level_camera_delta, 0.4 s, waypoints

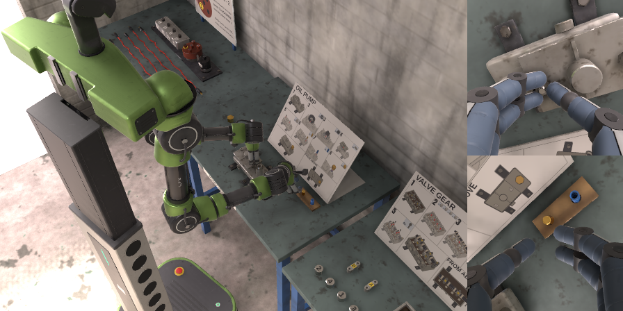R 121 1559 1228, 37 89 27, -3 30 -95, 19, tips 0 -19 146, 12 17 147, -12 17 147. L -42 1590 1390, -1 100 -2, -11 2 99, 1, tips 0 10 145, 12 -8 145, -12 -9 146. Base. Camera 2517, -6 75 66, 100 8 0

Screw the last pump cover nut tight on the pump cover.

R500500500500500500501t500500500i500501500m500500500 L502501499502619499499t500492497i500503499m500502499 B500500500
